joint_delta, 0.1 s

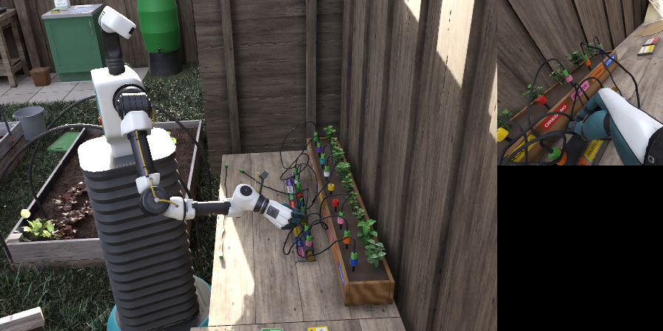R joints -8 35 85 -31 -34 147, 482 -515 76, 86 7 -50, 9 -100 2, 0, tips 22 35 126, 18 49 125, 6 45 63, -11 43 56, -22 42 51. Torso joints 420. Base. Camera -161 -1841 1066, 29 84 -47, 93 -35 -6

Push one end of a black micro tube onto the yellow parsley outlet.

R518480472509499472500t495527490i502481491m500500501r500500500l501500500 T499 B500500500
